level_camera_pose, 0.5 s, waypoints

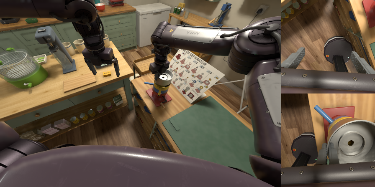R 109 447 449, -1 100 0, 89 0 46, 4. L -171 318 355, 0 100 0, 99 0 -12, 110. Base. Camera 692, 0 81 58, 100 0 0
R527612362499600500589500546004 L457580339500600500599500488110 B500500500

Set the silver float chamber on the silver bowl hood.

R527616362500600500588500547000
